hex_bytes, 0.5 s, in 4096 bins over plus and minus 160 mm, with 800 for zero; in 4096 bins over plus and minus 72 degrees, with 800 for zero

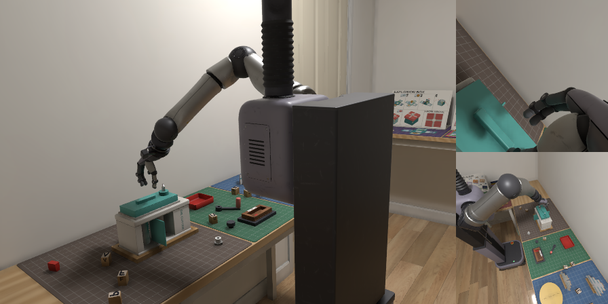R -267 354 1104, 0 100 0, -76 0 65, 39, tips 12 13 104, 20 65 105, 6 65 106, -9 34 55. Base. Camera 552, -1 23 97, 100 5 0

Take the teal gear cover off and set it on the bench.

8017FE85F80080080092F7FF8328008007CC8008017BA800800800800800800800
